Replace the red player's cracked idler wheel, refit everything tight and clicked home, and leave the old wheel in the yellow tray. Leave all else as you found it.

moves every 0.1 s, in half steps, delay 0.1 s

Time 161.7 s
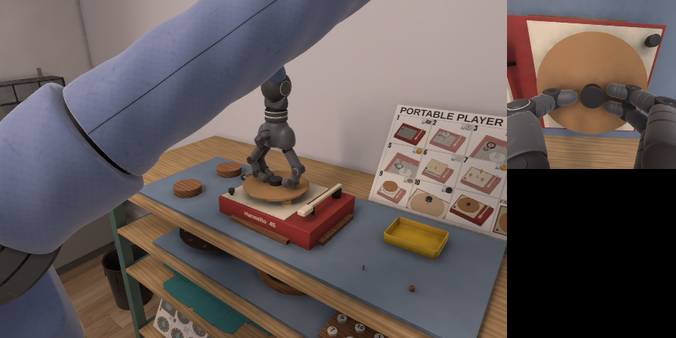C523 R507603473500600500425500566044t500466659i515532660m485532660e533474374

Ri500495500m500495500
Rt500499500i500495500m500495500
Rt500497500i500495500m500495500
Ri500495500m500495500
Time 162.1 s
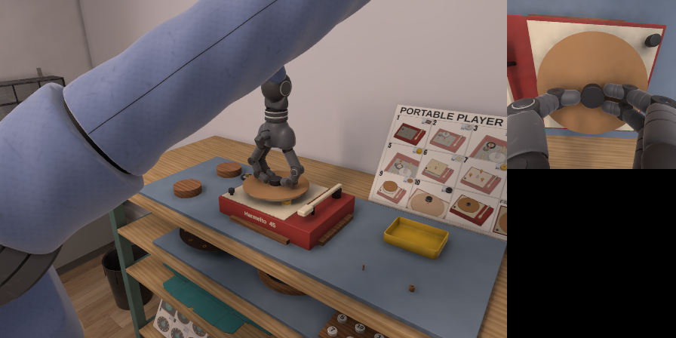C523 R507603473500600500425500566033t500472659i515527660m485527660e533474374

Ri500501500m500495500
Rt500505498i500497499m500497499
Rt500516493i500489495m500490495
Rt500524487i500480490m500482490
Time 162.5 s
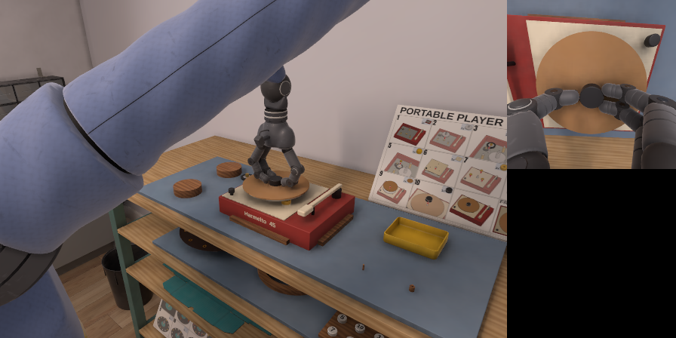C523 R507603473500600500424500566032t500470659i515525660m485523660e533474374

R498496499t500520490i500483492m500484492
Rt500517491i500484492
Rt500520490i500482491m500482491
Rt500522488i500480489m500480489
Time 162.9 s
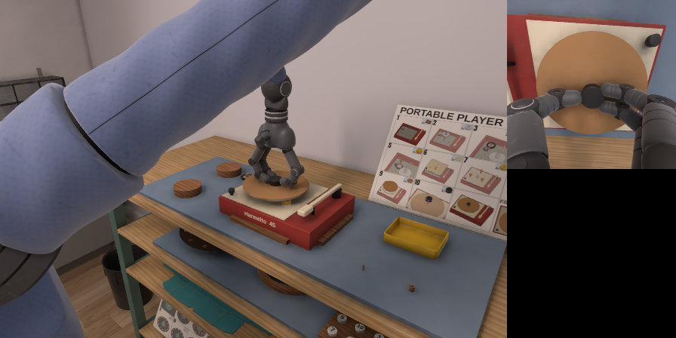C523 R507603473500600500424500565027t500474658i515524660m485523660e533474374

Rt500523487i500479489m500479489
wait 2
R498492499
R498490499
R497488501
R497484501
R497482501
R496482499
